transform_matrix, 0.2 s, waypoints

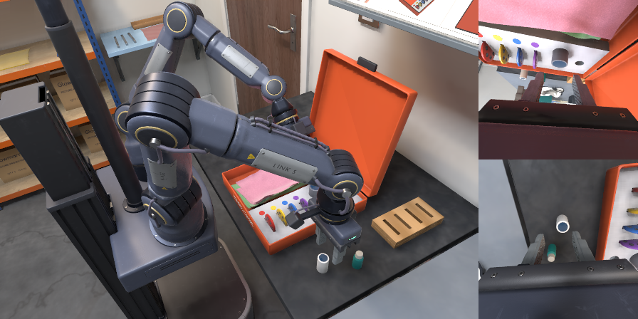R 326 -457 92, 0 0 -100, 0 100 0, 46. L 428 -220 110, 4 -68 -73, 99 10 -4, 47. Base. Camera 28 -776 725, 26 71 -65, 90 -43 -10
right matrix: -1.000 0.001 0.000 0.326 0.001 1.000 0.000 -0.457 0.000 0.000 -1.000 0.092; gripper: 0.046
left matrix: -0.100 0.994 0.044 0.428 0.727 0.104 -0.679 -0.220 -0.679 -0.036 -0.733 0.110; gripper: 0.047
base: 0.000 0.000 0.000

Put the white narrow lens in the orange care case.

right matrix: -1.000 0.006 0.005 0.323 0.006 1.000 -0.005 -0.449 -0.005 -0.005 -1.000 0.076
left matrix: -0.240 0.967 0.085 0.421 0.741 0.239 -0.627 -0.167 -0.627 -0.088 -0.774 0.115
